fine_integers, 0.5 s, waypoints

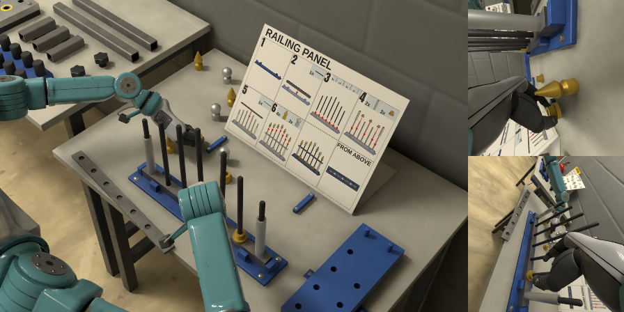R 454 -242 172, 23 -14 -96, 50 86 0, 22, tips 15 21 124, 15 73 125, 6 43 74. L 701 54 32, 70 -23 -68, 32 95 0, 9, tips 15 -29 124, 16 -61 125, 6 -44 66. Base. Camera -44 -760 1117, 51 47 -73, 67 -74 0
45424,-24192,17156,7478,27744,-1110,2183,1517,2119,12416,1523,7276,12550,624,4329,7405,70068,5363,3237,3804,22919,-1599,868,1523,-2883,12389,1575,-6147,12469,635,-4356,6595,0,0,0

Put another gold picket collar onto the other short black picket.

45405,-24193,17142,7479,27744,-1113,2234,1505,2192,12419,1518,7241,12546,621,4341,7429,66939,4656,13663,2955,23050,-1283,0,1602,-3914,12130,1715,-5186,12167,637,-4457,6353,7,-7,1
